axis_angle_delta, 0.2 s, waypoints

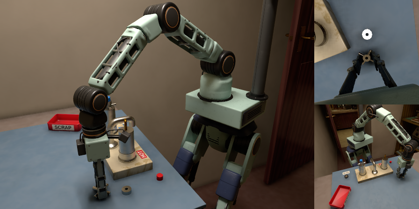R 635 12 37, -1 0 -100, 44 90 0, 36. Base. Camera 992 601 581, -66 -65 -39, -70 71 0

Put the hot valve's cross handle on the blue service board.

position: 0.0 0.0 -0.2; rotation: 0.05 -0.47 0.88 0.1; gripper: 0.0
base: 0.0 0.0 0.0
